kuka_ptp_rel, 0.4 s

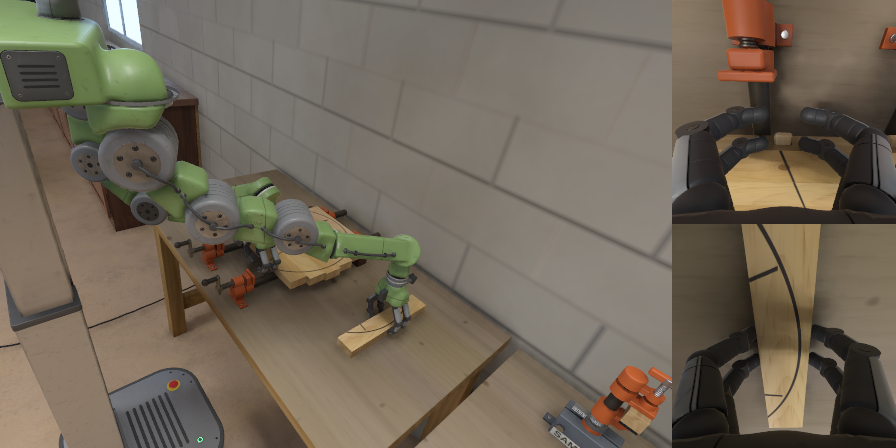R joints 23 41 21 18 151 95 -142, 610 -419 27, 1 0 -100, 2 -100 0, 54, tips 18 -35 146, 18 35 146, -18 35 146, -18 -35 146. L joints -39 -3 36 76 125 141 75, 402 -67 69, 0 0 -100, 0 100 0, 31, tips 18 23 131, 18 -23 130, -18 -25 131, -18 24 131. Torso joints 756. Base. Camera -71 -864 807, 59 62 -52, 77 -63 13

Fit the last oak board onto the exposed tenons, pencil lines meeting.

R: PTP_REL {A1 -0.03, A2 -2.96, A3 5.14, A4 0.67, A5 -1.59, A6 3.70, A7 -1.56}
R: GRIP(36.4)
R: SET_thumb({thumb_x 0.0, thumb_y 9.8, thumb_z -3.4})
R: SET_index({index_x 0.0, index_y -12.8, index_z -4.6})
R: SET_middle({middle_x 0.0, middle_y -12.9, middle_z -5.2})
R: SET_ring({ring_x 0.0, ring_y 12.8, ring_z -5.1})
L: PTP_REL {A1 -0.92, A2 -4.11, A3 8.71, A4 -0.26, A5 -7.62, A6 9.54, A7 -6.68}
L: GRIP(32.0)
L: SET_middle({middle_x 0.0, middle_y 1.4, middle_z 0.0})
L: SET_ring({ring_x 0.0, ring_y -1.2, ring_z 0.0})
